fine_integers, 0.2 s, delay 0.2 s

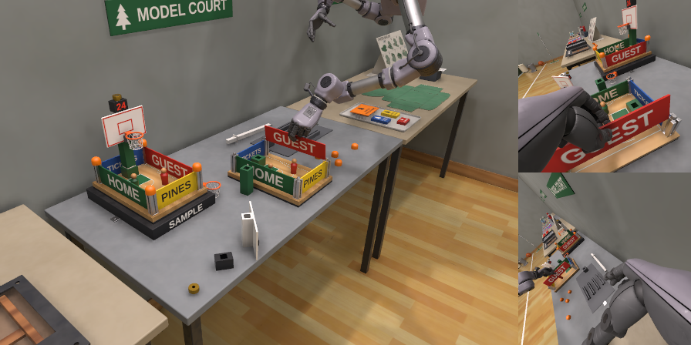R 349 -212 410, -57 67 -48, 82 38 -43, 96, tips 15 -12 123, 26 105 124, 5 106 125, -16 106 122, -40 102 103. L 306 515 151, 28 -16 -95, -37 -93 4, 0, tips 15 -42 122, 21 -55 125, 5 -55 124, -12 -43 56, -28 -39 51. Base. Camera 20 1845 753, 26 -83 -49, -95 -31 1
34900,-21213,40957,-13245,-16061,-2199,9600,1506,-1210,12305,2592,10545,12443,500,10635,12531,-1611,10622,12173,-3973,10205,10317,30551,51503,15074,29500,-5490,4736,0,1526,-4166,12228,2118,-5535,12451,500,-5482,12386,-1179,-4299,5574,-2759,-3948,5130,0,0,0

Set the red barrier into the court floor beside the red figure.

34890,-21251,40964,-13246,-16063,-2198,9600,1499,-1201,12307,2592,10539,12445,500,10631,12533,-1610,10615,12175,-3972,10200,10320,30274,50809,14434,30193,-5837,5107,0,1820,-5964,11416,2018,-4334,11947,500,-4674,11938,-1168,-4303,5567,-2738,-3955,5123,-20,18,-2
